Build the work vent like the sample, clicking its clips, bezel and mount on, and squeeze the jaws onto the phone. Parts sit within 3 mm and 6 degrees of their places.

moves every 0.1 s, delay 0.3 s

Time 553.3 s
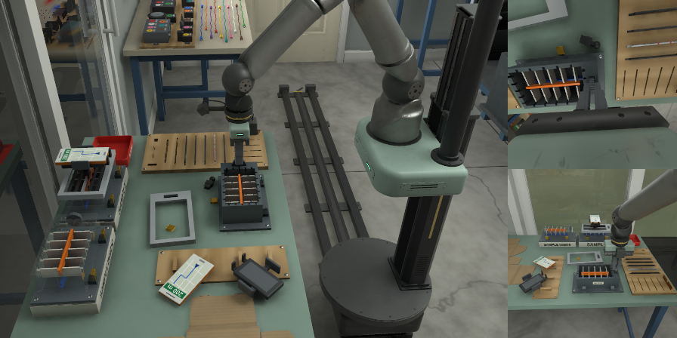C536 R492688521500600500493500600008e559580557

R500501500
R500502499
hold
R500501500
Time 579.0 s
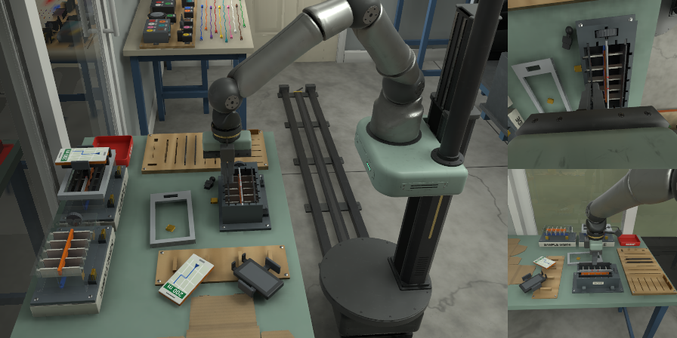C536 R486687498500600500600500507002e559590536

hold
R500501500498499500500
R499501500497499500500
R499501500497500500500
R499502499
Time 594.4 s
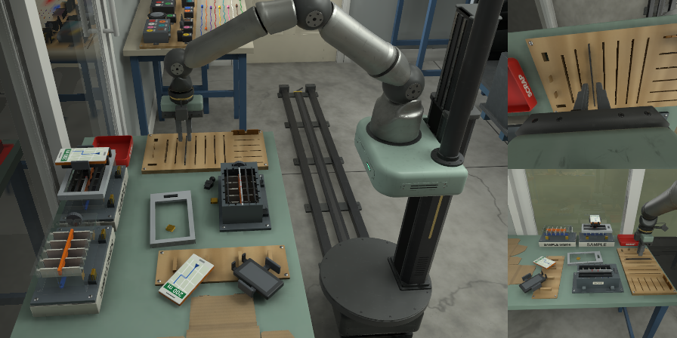C536 R453696557500600500600500508014e535601559

R500507500
hold
R500501500
hold
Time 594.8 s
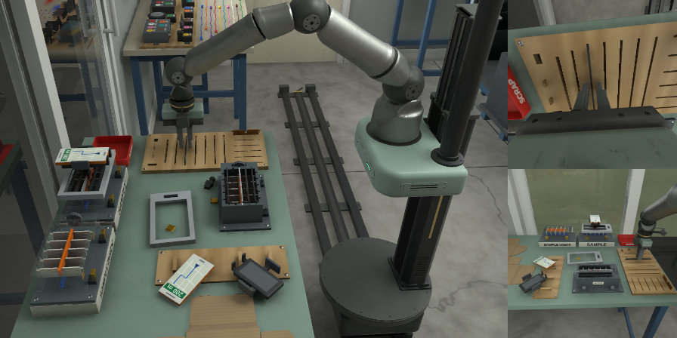C536 R453701557500600500600500508014e534603559

hold
R500500500500500500486
hold
hold
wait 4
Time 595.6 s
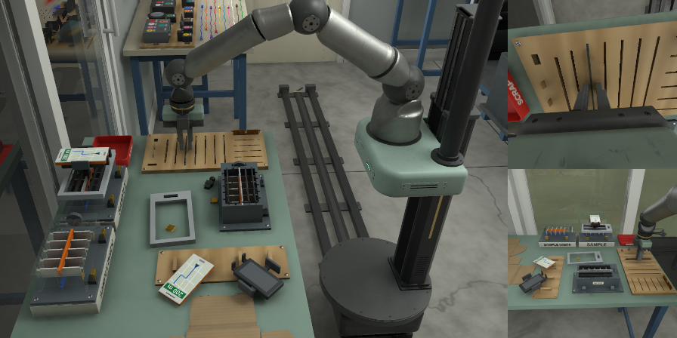C536 R453702557500600500600500508014e534603559

hold
R500495500
R501489498
R506483490
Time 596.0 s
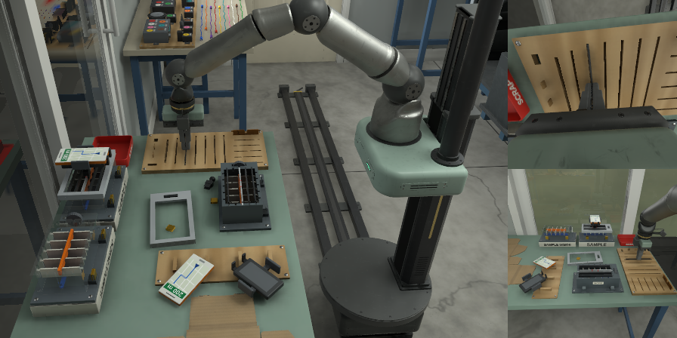C536 R453702557500600500600500508002e534603559

R512480480
R519482470
R524486463
R526489460
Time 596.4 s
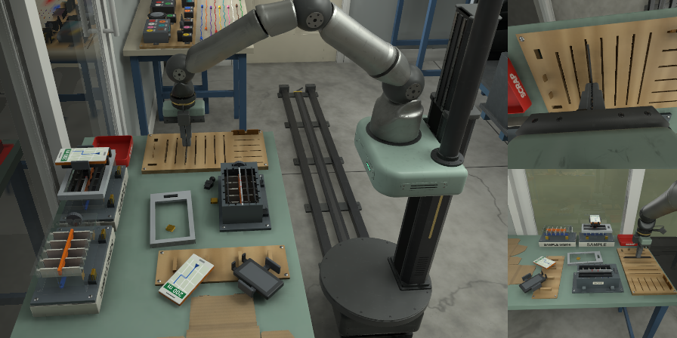C536 R456695553500600500600500508002e538599557

R525489460
R525488460
R526488459
R526489459
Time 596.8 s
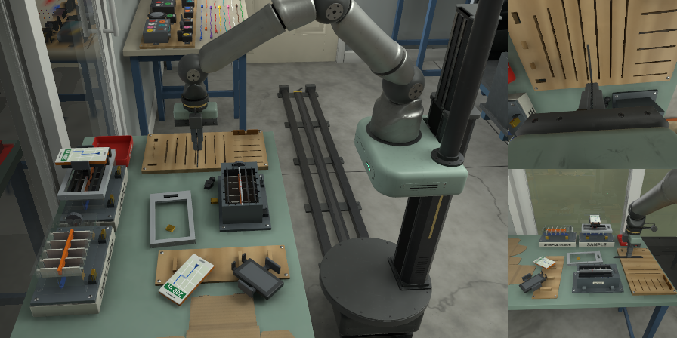C536 R466689536500600500600500508002e547592551

R525489460
R525488460
R525488459
R525490460
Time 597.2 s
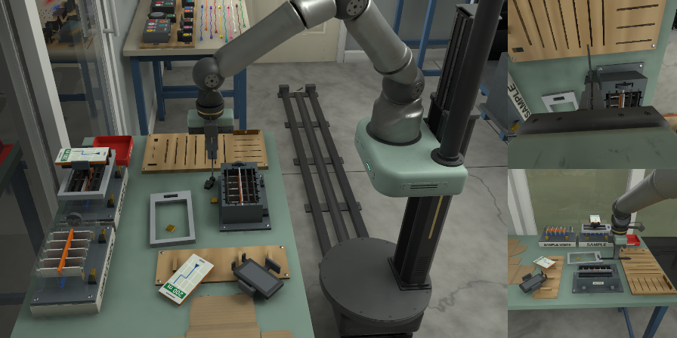C536 R478684518500600500600500508002e556588544

R522494464
R514505478
R505516492
R501517499
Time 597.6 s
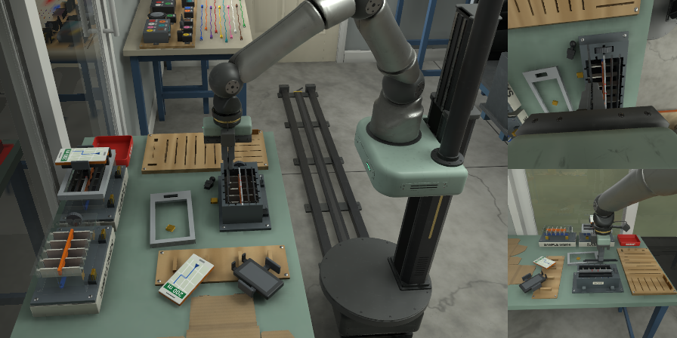C536 R489680501500600500600500507002e563586539

R500511499
R500505500
hold
hold
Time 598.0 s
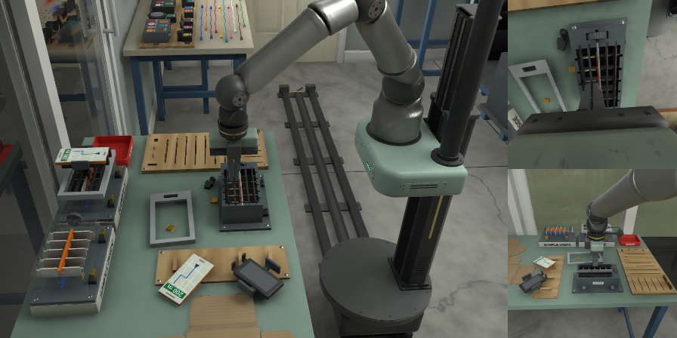C536 R490686499500600500600500508002e562588537

hold
hold
R500499499498500500500
R499499499497500500500
R499500500497500500500
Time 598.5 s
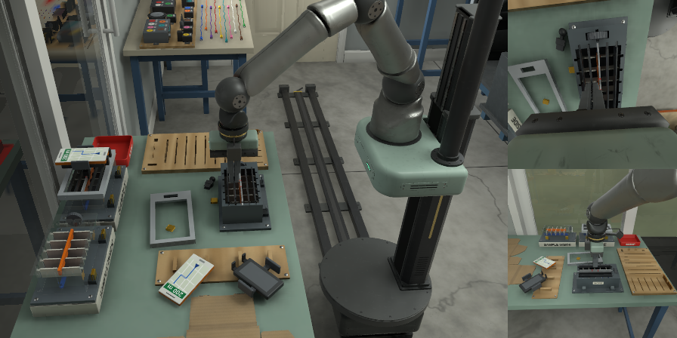C536 R490686499500600500600500508002e562588537

R499502500
R501502500
R502502500
R501502501
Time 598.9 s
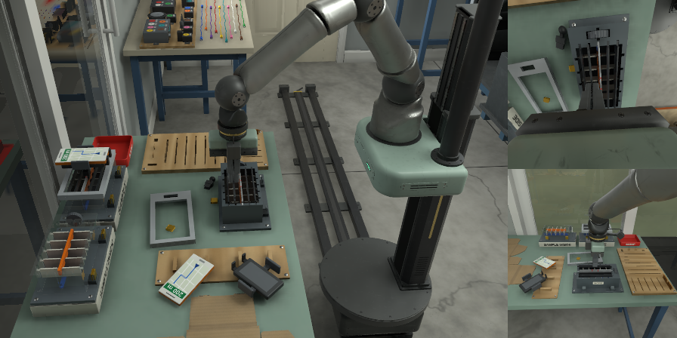C536 R490686499500600496600500508002e561587538

R499502502
R499502501501500500500
R499501500502500500500
R500501500
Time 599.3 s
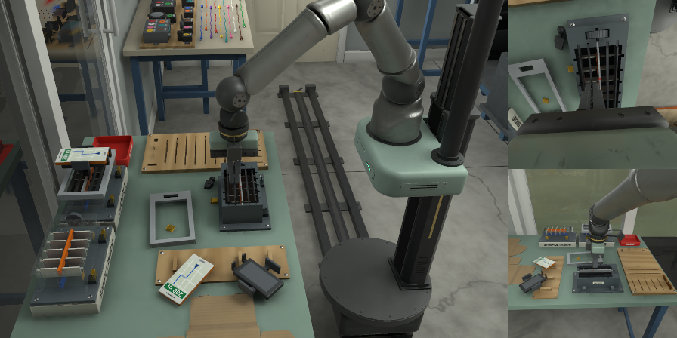C536 R490687499500600496600500508002e561587538

R500501500501499500500
R500502500501499500500
R500503499
R499502499501500501500
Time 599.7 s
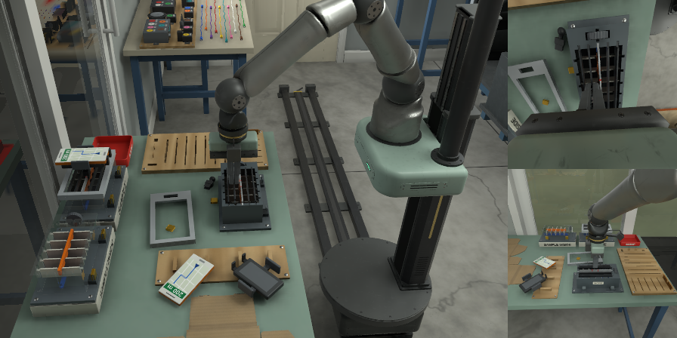C536 R490688499500600499600500508002e561588537

hold
R499500500
hold
R499500500500500500510
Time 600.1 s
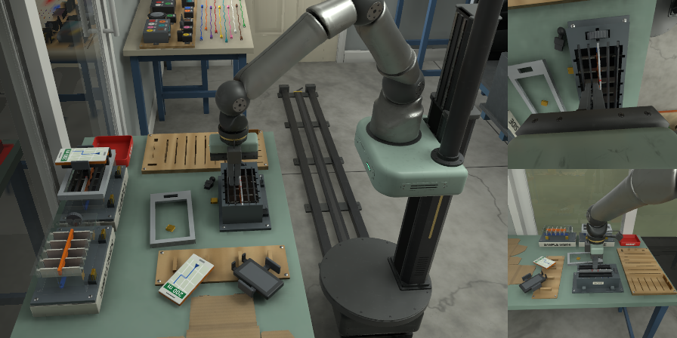C536 R490688499500600500600500508002e561589536

R499500500500500500507
R500500500
hold
hold
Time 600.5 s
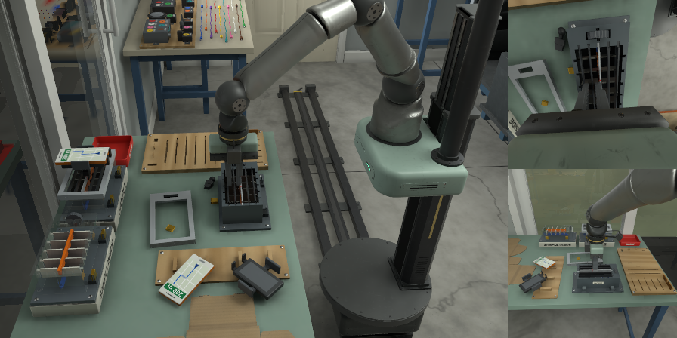C536 R490689499500600500600500508012e561589536

hold
hold
hold
hold
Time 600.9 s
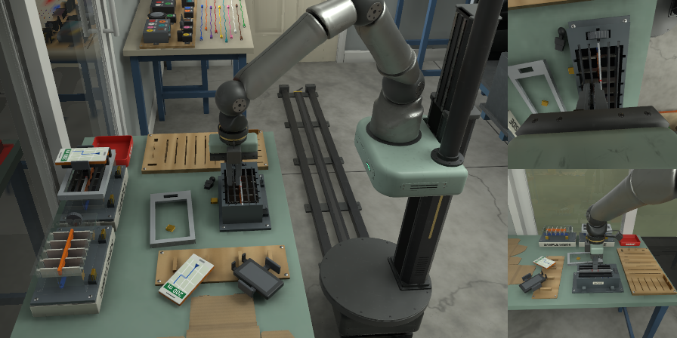C536 R490688499500600500600500508008e561589536

hold
hold
hold
hold
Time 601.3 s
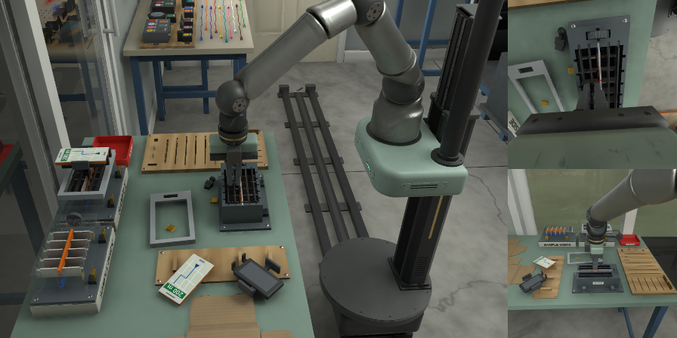C536 R490688499500600500600500508008e561589536

R497495499499494500503
R493490497499486501510
R488490494498475502500
R484493491497466503506
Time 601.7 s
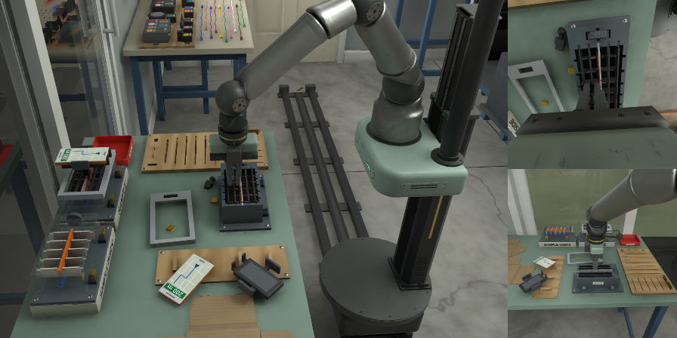C536 R489688498500600500599500512011e561589537

R482495491497463504500
R482495491497462504504
R482496491497462504500
R482498491498462505500
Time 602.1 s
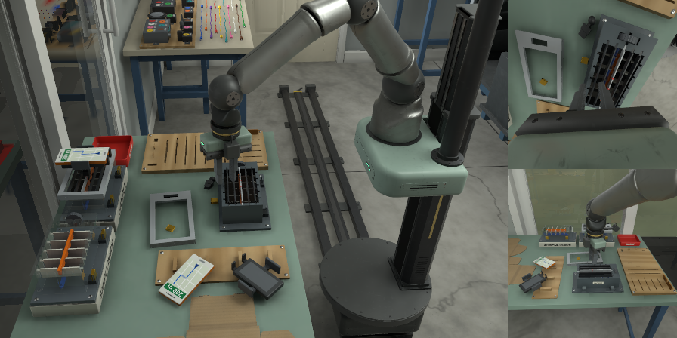C536 R483684495497600495584505555024e557590540

R483499491498462505500
R483500490498463506500
R482502491498463507500
R482504490498462507503
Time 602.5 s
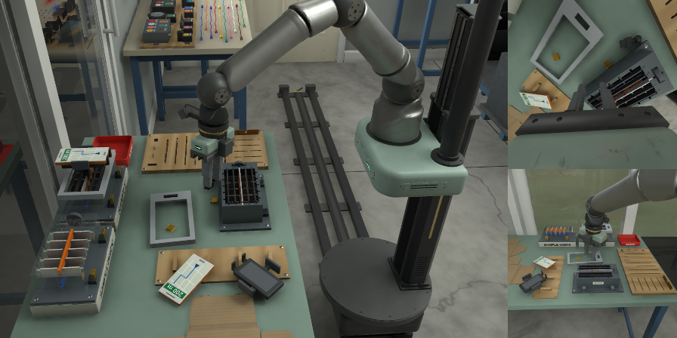C536 R475683491495599489539512591028e550593543

R482506491499462508500
R482507491499463508500
R482508490499463509500
R482510491499463510500
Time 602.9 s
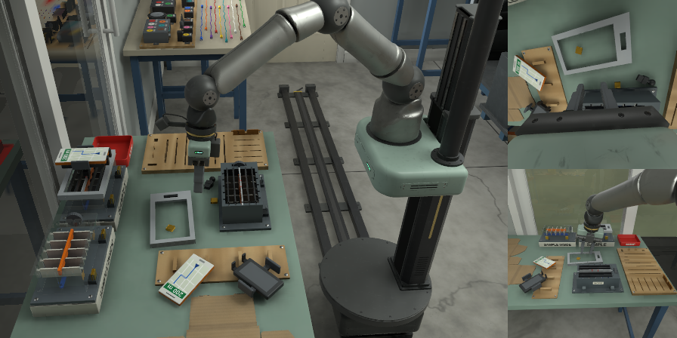C536 R467685487492598483482515597031e543599546

R483510491499463510500
R483511491500464510500
R483513491500466510500
R486514491499471509500
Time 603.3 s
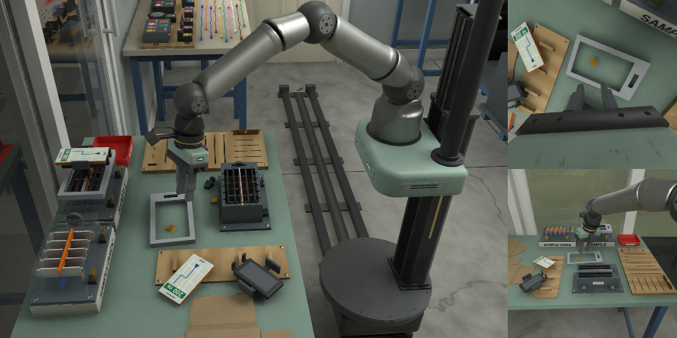C536 R459688483490597476430510571031e535607548

R491514493499482506500
R496512495500493502500
R499507498
hold
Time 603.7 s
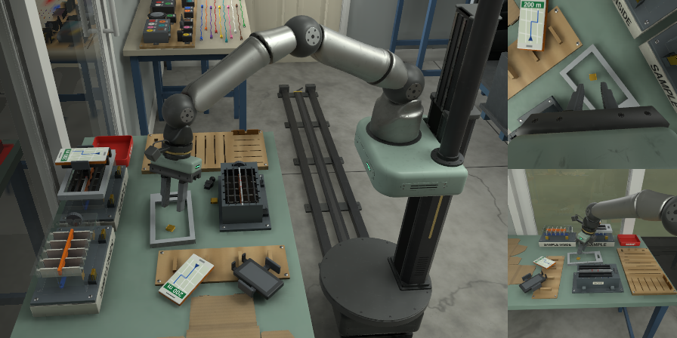C536 R453694479489595471407500537031e529615549

hold
R500500500
hold
hold
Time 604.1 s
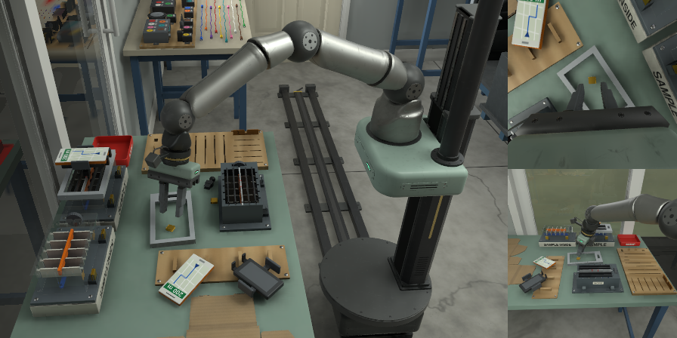C536 R453696479489595471407500536031e529617548

R499506498
R498511496
R498515495
R498514495499500501500
R498513496
R499511497
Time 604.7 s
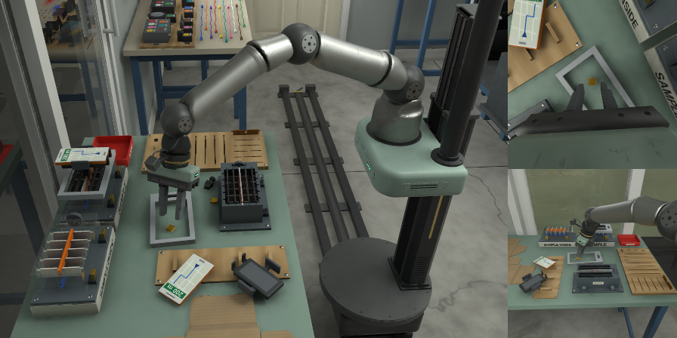C536 R453700477489595471407500536031e528620547

R499508497
R500505498
hold
R500501500500500500469
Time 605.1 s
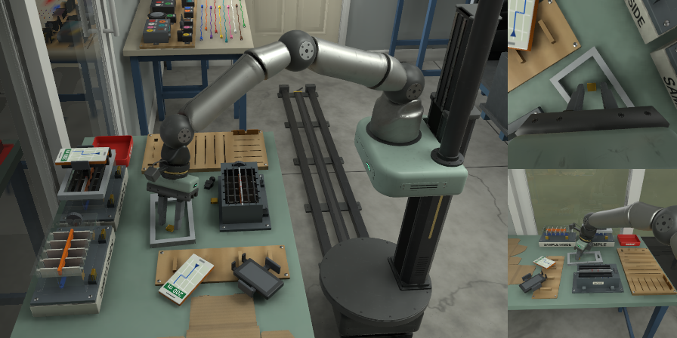C536 R452705476489595471407500536031e527623546

hold
hold
hold
hold
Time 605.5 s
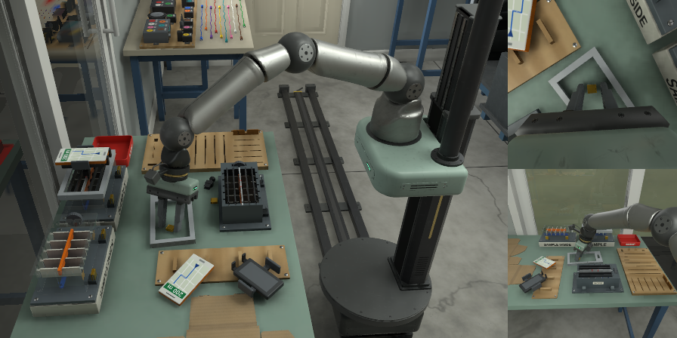C536 R452705475489595471407500536017e527623546

hold
R500496500
R500491500501501500500
R500486502501507499500
R499485504501516499500
R498490507501525499500
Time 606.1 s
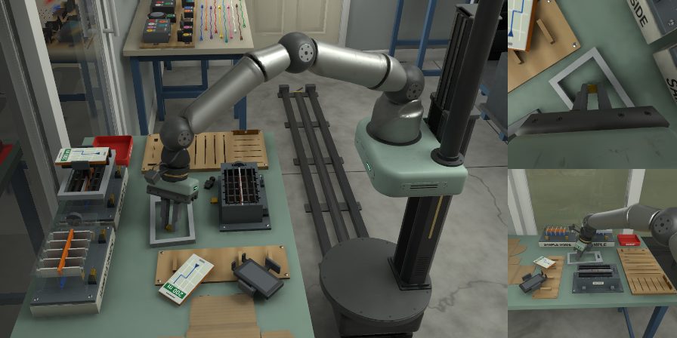C536 R452704476489595471407500536017e527622546

R499497508502531499500
R499500509502534499500
R499500509501535500500
R498500510500535501500
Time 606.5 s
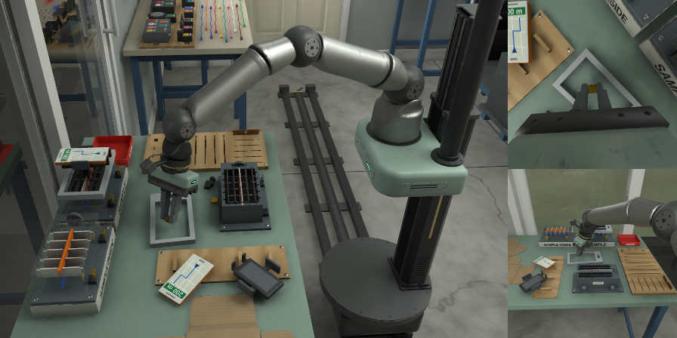C536 R451700478483596477421501561017e532616542

R498501509500534502500
R499502508499530502500
R500505507499525502500
R500508505500515502500
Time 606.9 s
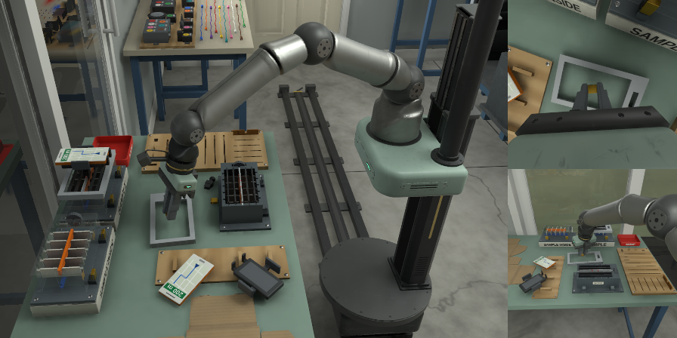C536 R451700482473596489463500593017e538613535

R500510501
R500507500500501500500
hold
hold
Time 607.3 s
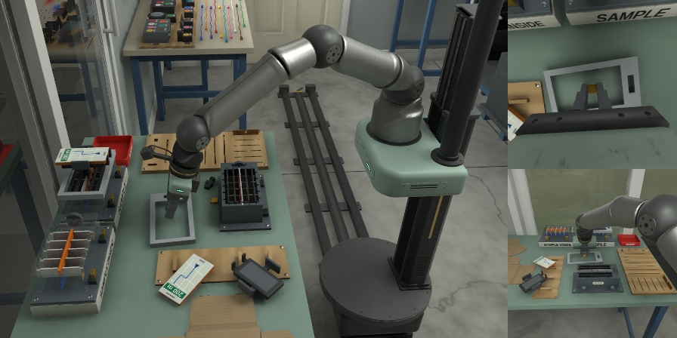C536 R451702484468595498492500600017e540614531

hold
R500501500
R500501500500500499500
R499503500
R499505501500500499500
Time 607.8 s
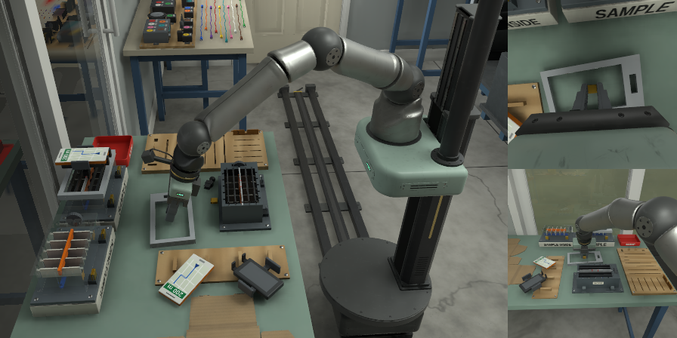C536 R451704484468595498492500600017e540614531

R500505501500500499500
R500502500500500499510
hold
hold
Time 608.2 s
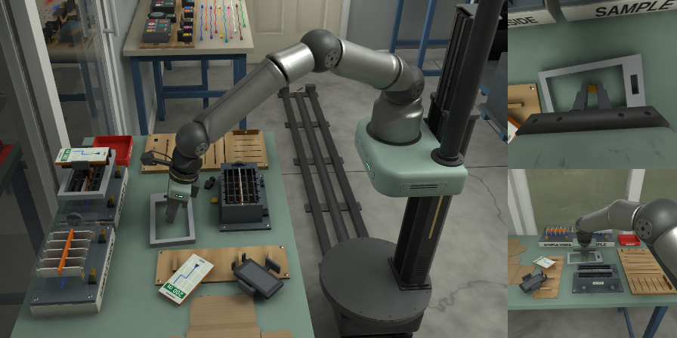C536 R451705485470595498492500600017e539616531

R500500500
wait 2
R501497500
R502492500500499500500
R503488501499494500500
R502488503497488500500
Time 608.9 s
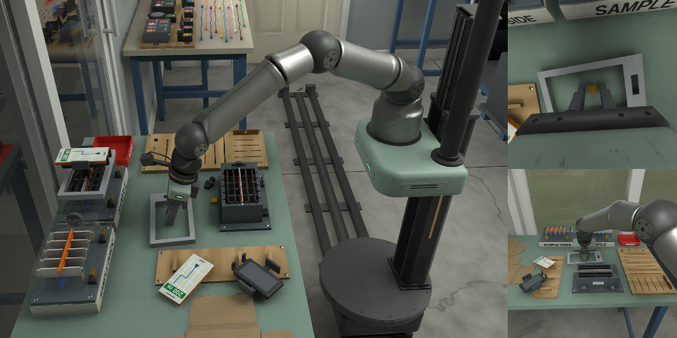C536 R451705484471596498492500600027e539616531

R500491504495479500500
R500495505493470500500
R499497507492467501500
R499496507491466502500
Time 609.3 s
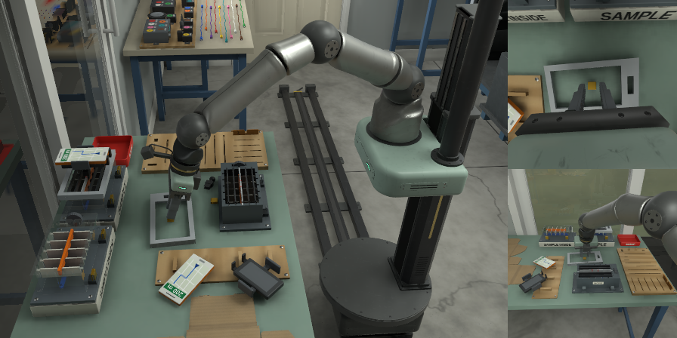C536 R451700485472595488474504596027e538610538

R499496506490466503500
R498496507490467505500e478513549
R498496506489468507500
R499495506488468509500
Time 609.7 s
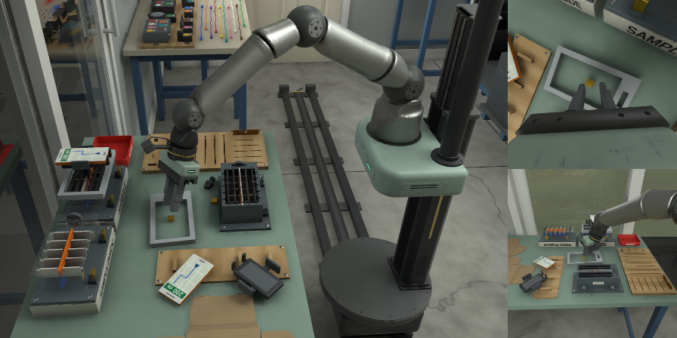C536 R451699488481591464430514570027e530609557

R500495507487469510500
R499495507486470511500
R499497505487473510500
R500499503489477509500
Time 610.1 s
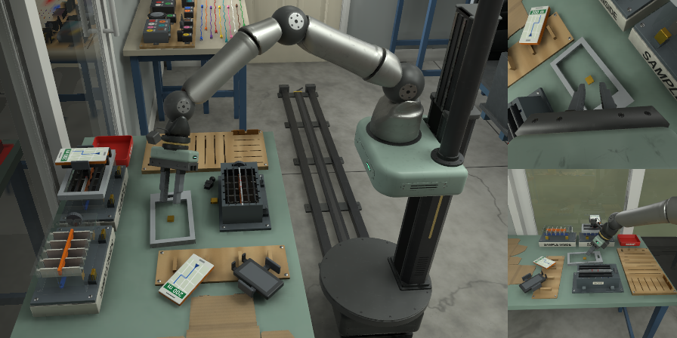C536 R451697491493581442404511527027e522618577

R501503498494486505500
R501507494498495502500
hold
hold
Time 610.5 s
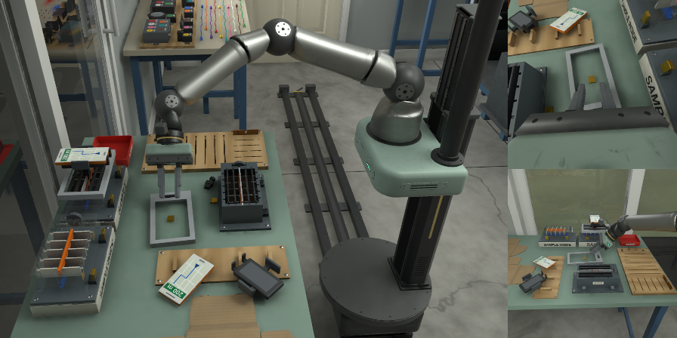C536 R450696492505571430400500493027e517630586

R500501500
R500501500
hold
hold
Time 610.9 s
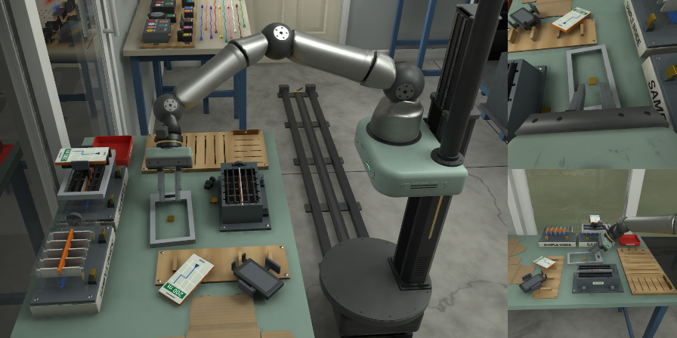C536 R451697491505571430400500492027e517631585

hold
R500504496
R500508491499500499500
R501511489
R501511489500500500500
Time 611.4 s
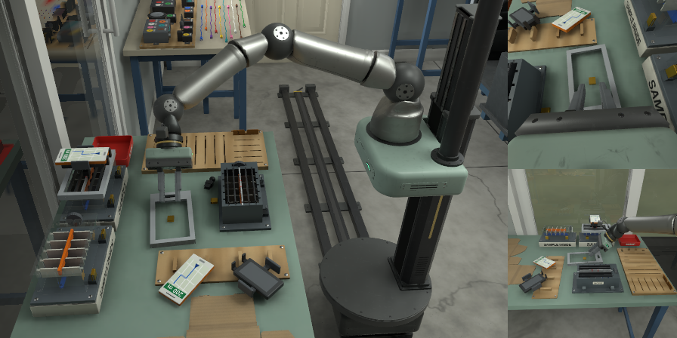C536 R451698490505571430400500493027e517631584

R501510490
R500509492
R500505495
R500503496
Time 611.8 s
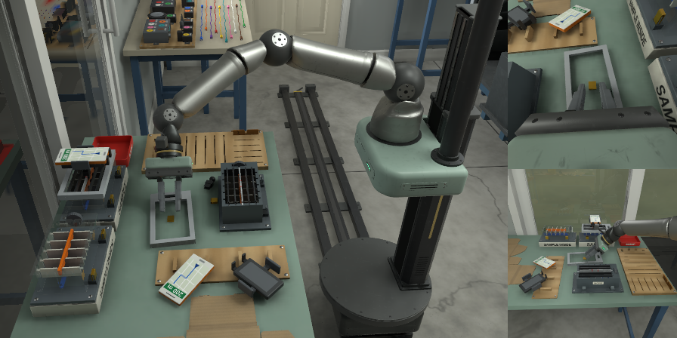C536 R451703485506571429400500492027e516635581

hold
hold
R500500500500500500474
hold
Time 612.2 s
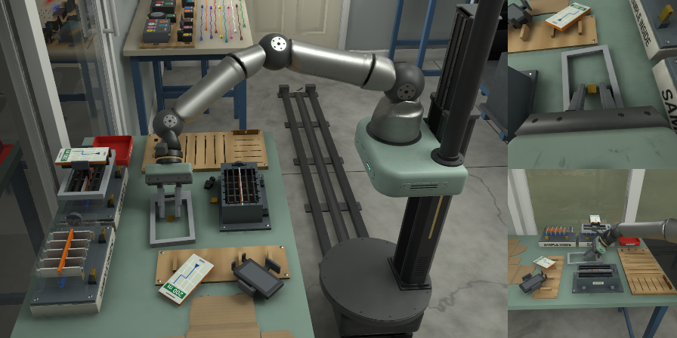C536 R451704484506571429400500492026e515636579

hold
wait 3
R502494500500499501500
R505487500502498504500
R515477501506493514500
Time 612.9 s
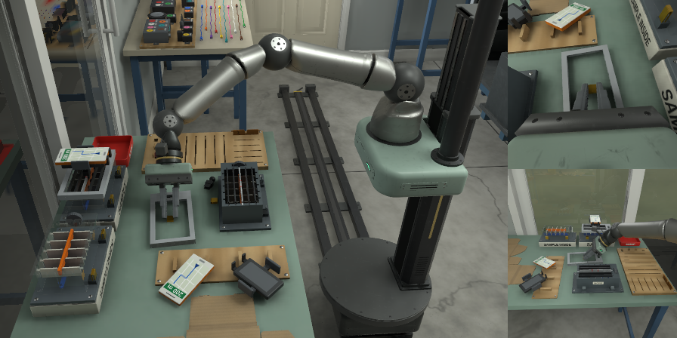C536 R451704484506571429400500492015e515636579

R527471501509488524500
R533467502511486528500
R534468502513485529500
R534471502515484529500
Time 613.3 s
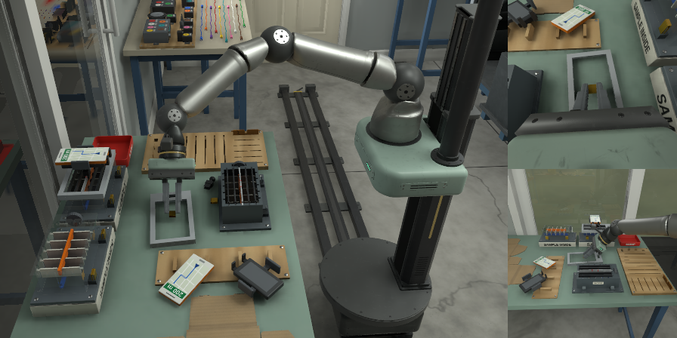C536 R456697484500575434402486484015e520621582

R535475502516484528500
R535481502518484526500
R535485502520484525500
R535490502522483524500
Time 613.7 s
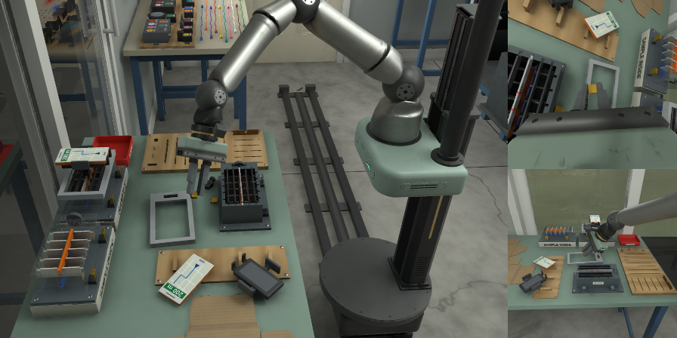C536 R471684485478582447424452457015e538594578

R536495503523483523500
R536500503525484521500
R536504503526484520500
R535509503528484519500
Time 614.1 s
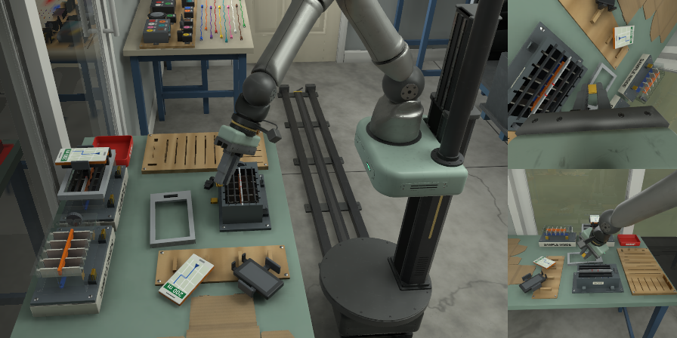C536 R486678486458583465459447425015e562577563

R534513503528485518500
R530518502525488515500
R524522501521490512500e499509478
R513525501512494507500
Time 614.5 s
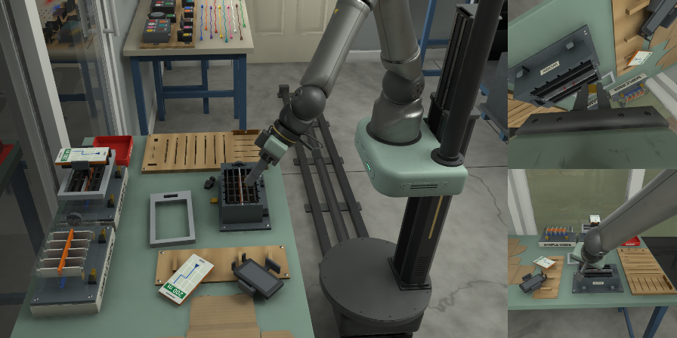C536 R502681488439578484494475403015e578574550

R505526500504498502500
R501521500
R500513500
R500506500
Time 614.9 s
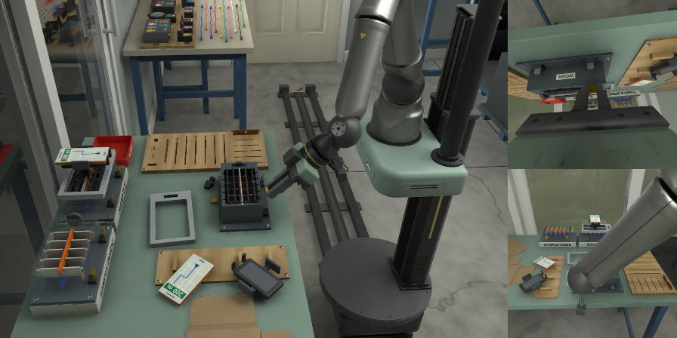C536 R511690488429571495508500400015e576578541

R500502500
hold
hold
hold
